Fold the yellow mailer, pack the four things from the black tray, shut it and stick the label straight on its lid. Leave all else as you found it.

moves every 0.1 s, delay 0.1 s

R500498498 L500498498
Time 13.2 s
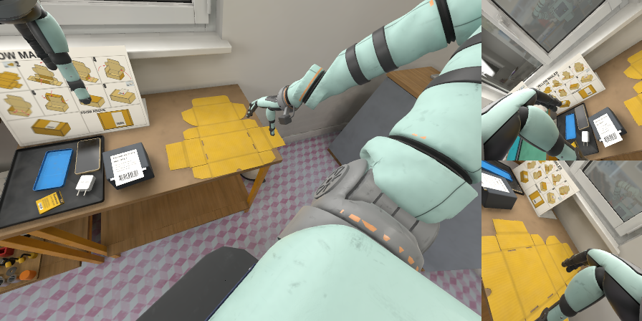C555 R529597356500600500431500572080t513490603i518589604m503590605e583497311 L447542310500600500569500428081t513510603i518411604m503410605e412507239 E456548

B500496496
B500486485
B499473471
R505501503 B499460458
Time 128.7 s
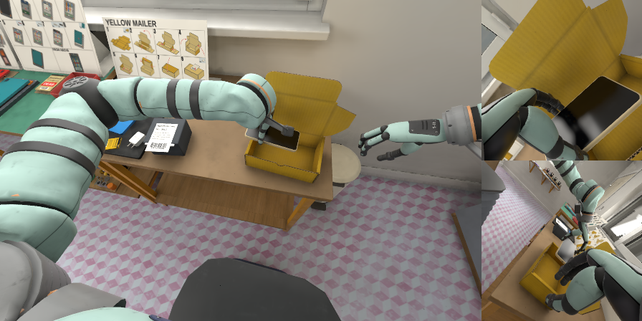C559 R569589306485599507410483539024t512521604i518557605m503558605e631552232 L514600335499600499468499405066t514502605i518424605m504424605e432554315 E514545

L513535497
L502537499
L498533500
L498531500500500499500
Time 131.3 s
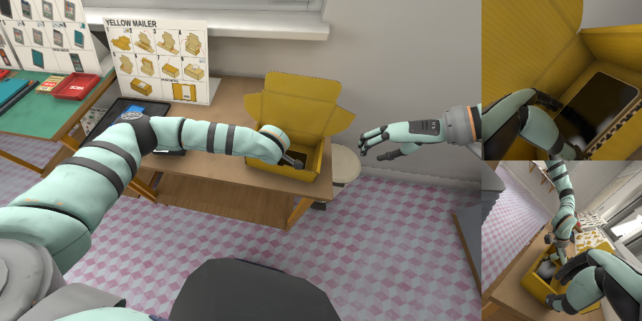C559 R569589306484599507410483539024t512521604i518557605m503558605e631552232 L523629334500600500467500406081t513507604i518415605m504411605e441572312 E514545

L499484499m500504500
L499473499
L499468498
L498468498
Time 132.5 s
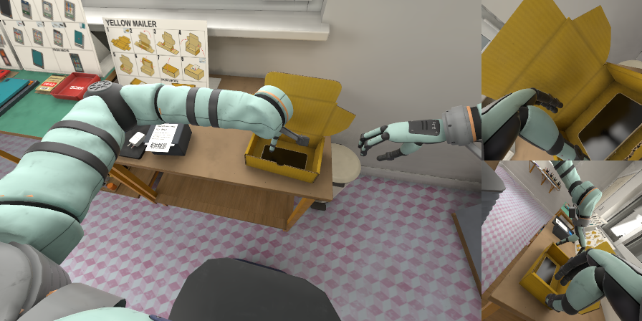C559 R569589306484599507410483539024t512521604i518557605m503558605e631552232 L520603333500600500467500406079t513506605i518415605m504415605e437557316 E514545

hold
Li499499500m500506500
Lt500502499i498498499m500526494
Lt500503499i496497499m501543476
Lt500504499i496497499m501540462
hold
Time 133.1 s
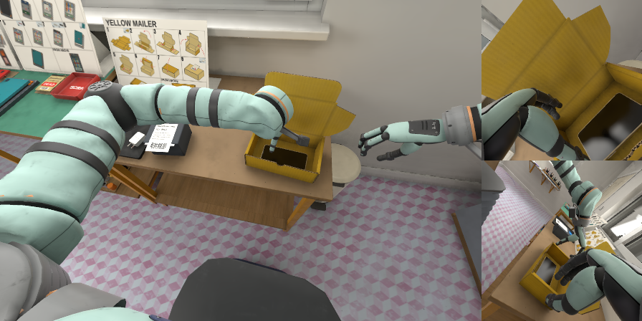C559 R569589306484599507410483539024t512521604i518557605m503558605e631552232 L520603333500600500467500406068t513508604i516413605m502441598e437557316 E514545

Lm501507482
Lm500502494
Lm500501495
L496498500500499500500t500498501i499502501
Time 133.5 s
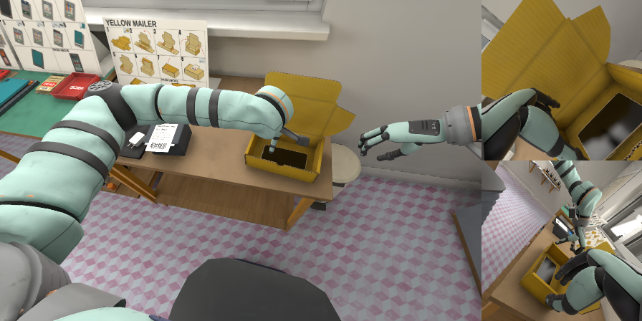C559 R569589306484599507410483539024t512521604i518557605m503558605e631552232 L520603333500600500467500406061t513511603i513411604m505463566e437557316 E514545

L479495502500492500500t500492501i499508501
L460492504500485500500t500491499i500509499
L452491506500483500500t500489502i500509502m500500499
L451491506500482500500t500501501i500499500
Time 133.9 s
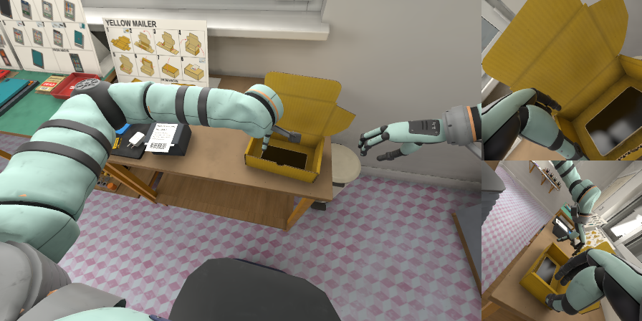C559 R569589306484599507410483539024t512521604i518557605m503558605e631552232 L511602334500600500478500402052t512506604i513419605m505464563e430554315 E514545

L451491506500482500500t500501500i500500498
L452492506500482501500t500502498
L452492506500482501500t500498497m500500501
L452492506500482501500t500494500i500505500m500499500
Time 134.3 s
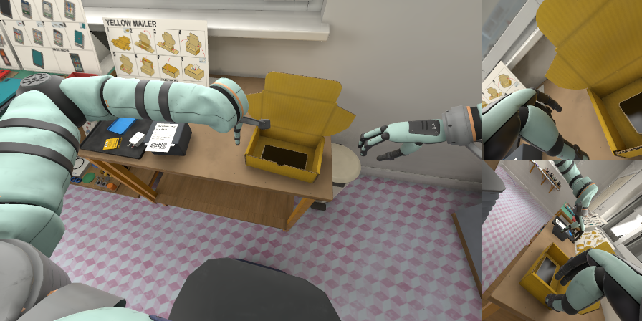C559 R569589306484599507410483539024t512521604i518557605m503558605e631552232 L490599337500600500505500400047t513503605i513421604m505464562e416549312 E514545

L452494506499481500500t501483501i501517499m500500498
L453496506499481500500t500500498i500499499m501500500
L454497506500482501500t499504497i500494499m500500501
L455498506500482501500
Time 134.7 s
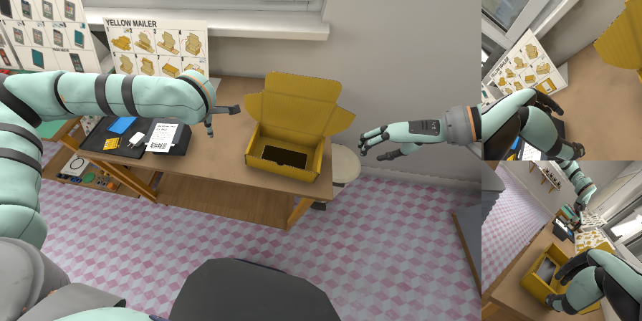C559 R569589306484599507410483539024t512521604i518557605m503558605e631552232 L469597340501600500532500405032t513492605i513431603m505464561e403543305 E514545

L456499506500482501500t500505499
L456499505500482501500t499502500
L455499505500482501500
L455499506500482500500
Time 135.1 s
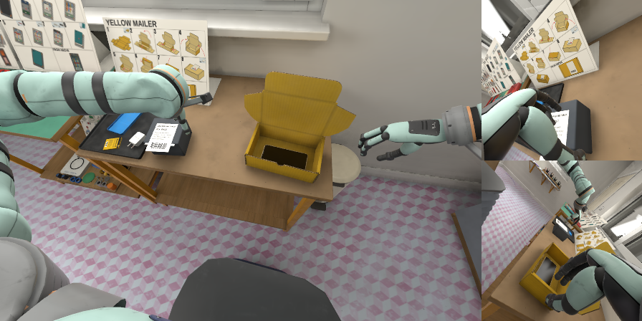C559 R569589306484599507410483539024t512521604i518557605m503558605e631552232 L449597342500600500557500418045t512500602i513421602m505463562e393539298 E514545

L456499506500482500500t501500499
L456499505500482501500
L456499505500482501500t501500500
L456498506501482501500
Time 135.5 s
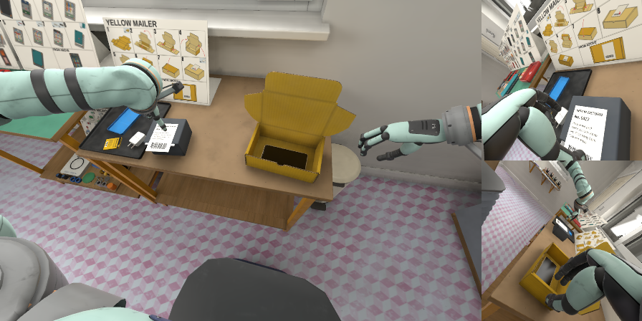C559 R569589306484599507410483539024t512521604i518557605m503558605e631552232 L430597345500600499577499437045t512500601i513421602m505463563e387535290 E514545

L456498506501482501500
L456499505500483500500
L456499505500483500500
L456499505500482501500
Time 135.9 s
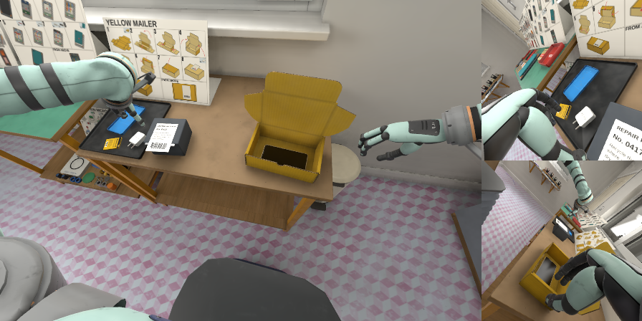C559 R569589306485599507410483539024t512521604i518557605m503558605e631552232 L410597348500600500592500460045t513500602i513421602m505463563e383533285 E514545

L456499506500482501500
L457500506501483501500
L458506504501483501500
L460514503500483501500
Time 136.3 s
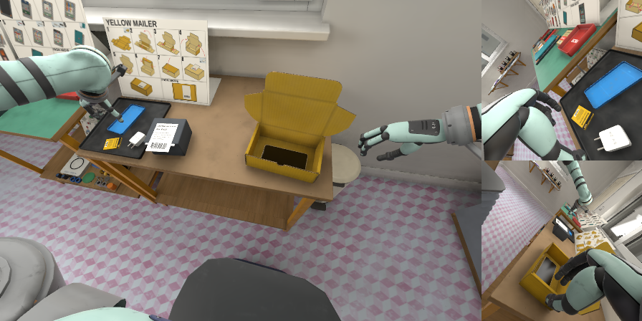C559 R569589306485599507410483539024t512521604i518557605m503558605e631552232 L390597351500600500599500486045t512500602i513421602m505463563e381533283 E514545

L465525502500485500500
L471531500501488500500
L483521499501493501500
hold
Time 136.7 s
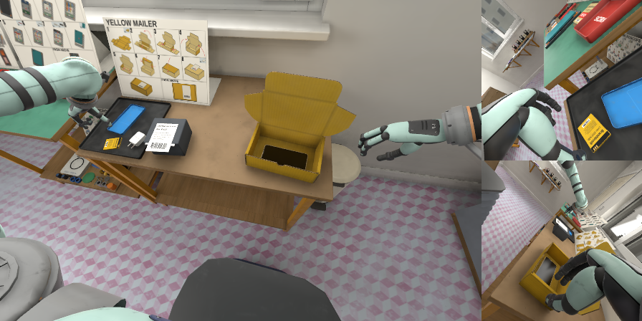C559 R570589306485599507410483539024t512521604i518557605m503558605e631552232 L374608352501600499600499510045t512500602i513421602m505463563e382538285 E514545

hold
hold
hold
hold
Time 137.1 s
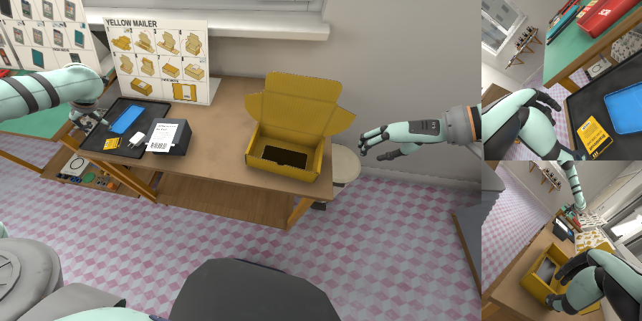C559 R569589306485599507410483539024t512521604i518557605m503558605e631552232 L373610352500600500599500512045t512500602i513421602m505463563e382539286 E514545

hold
L501499500
hold
hold
hold
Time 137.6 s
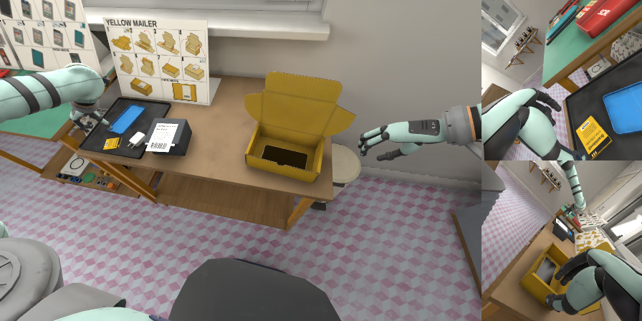C559 R569589306485599507410483539024t512521604i518557605m503558605e631552232 L373610352500600500599500511045t512500602i513421602m505463563e383539286 E514545

L499517498t501502502i500498502
L498535498
L498537499t500501501
L499531499
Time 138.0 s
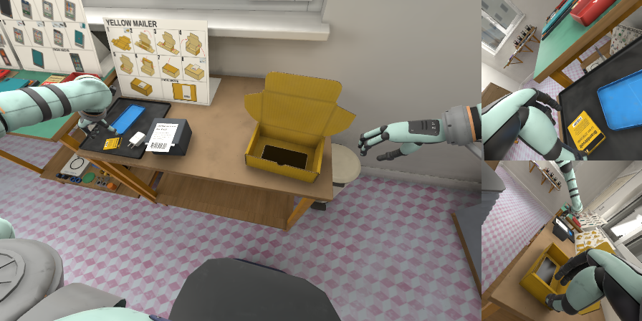C559 R569589306485599507410483539024t512521604i518557605m503558605e631552232 L373620352500600500599500512049t513502604i513419604m505463563e384543287 E514545

L500523499e507512508
L501515498
L500506499
L500502498
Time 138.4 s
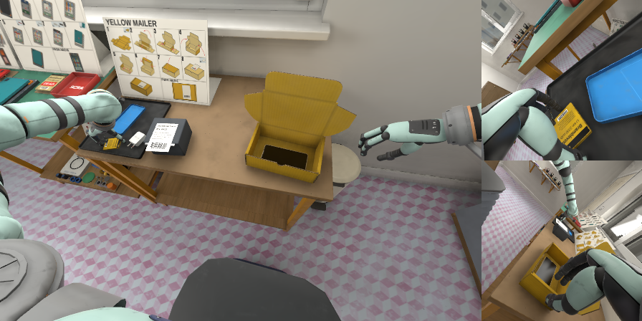C559 R569589306485599507410483539024t512521604i518557605m503558605e631552232 L372629352500600500599500511048t513502603i513419604m505463563e386549290 E514545

hold
hold
L500503499t500498499i500503497
L500505499t500495494i500505494
L500506499i500506494
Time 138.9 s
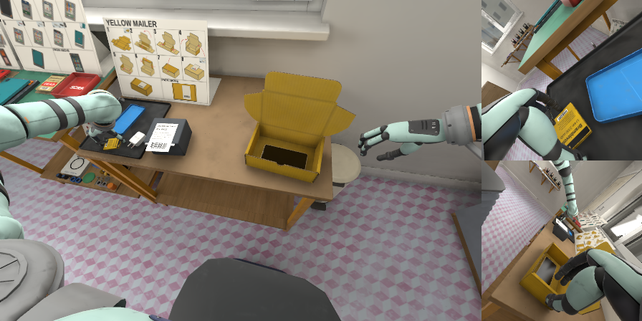C558 R569589307484599507410483539024t512521604i518557605m503558605e631553232 L372629353500600500599500511047t513502603i513421603m505463563e385549290 E514545

L500507499t500494494i499504494
Lt500492494i499498501
Lt501491494
Lt500493494
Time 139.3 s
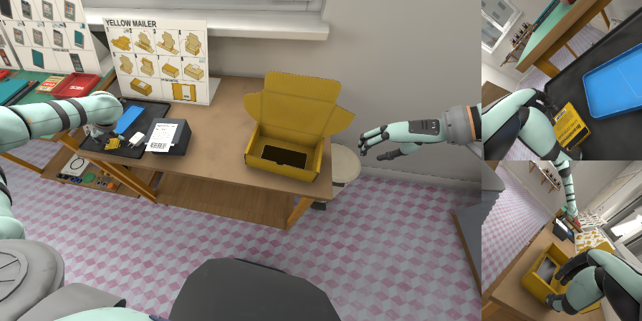C559 R569589307484599507410483539024t512521604i518557605m503558605e631553232 L373631352500600500599500511038t513496595i512427598m505463563e386550290 E514545

L498503498t500495496
L498499498t500498500i501500500
L497494498t500495500i501506499m500500498
L498487499t500492500i501514497m500500497
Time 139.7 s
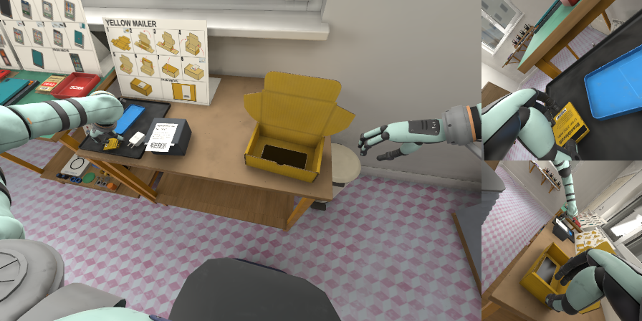C559 R569589306484599507410483539024t512521604i518557605m503558605e631552232 L372630352499600500599501511034t513491592i513425599m505463562e386549290 E514545

L500479499t501491499i501513498
L501471498t501491497i501508495m501500497
L501467499
L501478499t500500499i499492495m500500503
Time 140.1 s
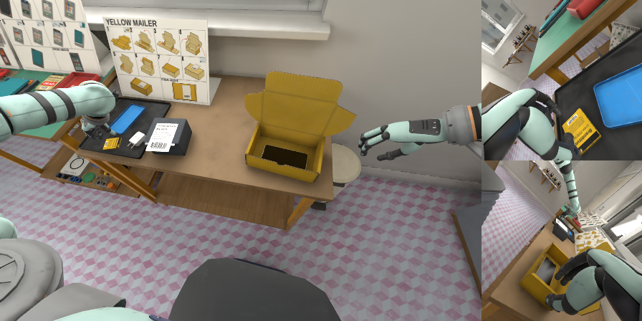C559 R569589306485599507410483539024t512521604i518557605m503558605e631552232 L373620352500600500599500511017t514481590i514440595m505463559e384545288 E514545

Lt500501501i499496497
Lt500499501i500503498
Li500505500
Lt501496500i501505500
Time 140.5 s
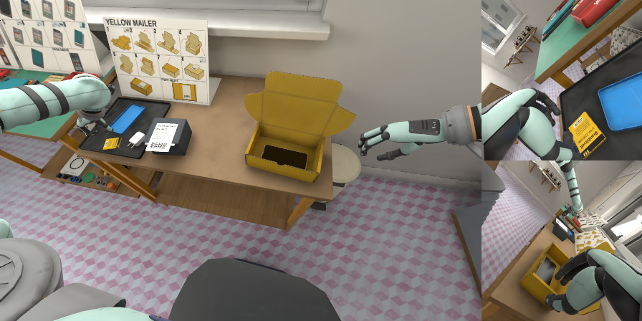C559 R569589306485599507410483539024t512521604i518557605m503558605e631552232 L373617352500600500599500511017t514480590i514438591m505463562e384542287 E514545

Li501505500
Li501505500
Li500505500
Lt500499500i500505500
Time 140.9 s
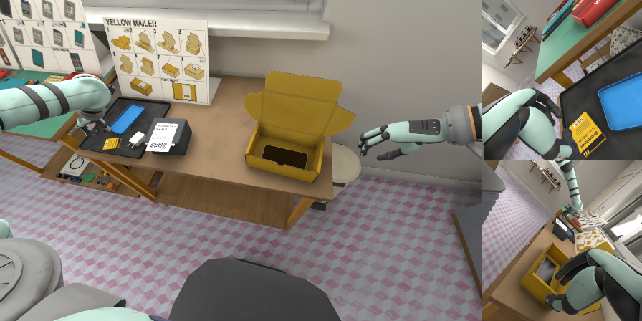C559 R569589306485599507410483539024t512521604i518557605m503558605e631552232 L373617352500600500599500511010t515477590i515444592m505463562e383542287 E514545

Lt500498500i500505500
Lt500498500i501505500
Lt500497500i501505500
Lt500497500i501505500
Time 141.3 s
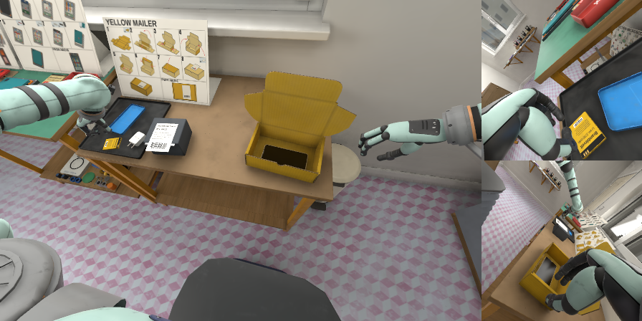C559 R569589306485599507410483539024t512521604i518557605m503558605e631552232 L373617352500600500599500511006t515475590i515449592m505463562e383542287 E514545

Lt500497500i500505500
Lt500497500i500505500
Lt500497500i500505499
Lt500496500
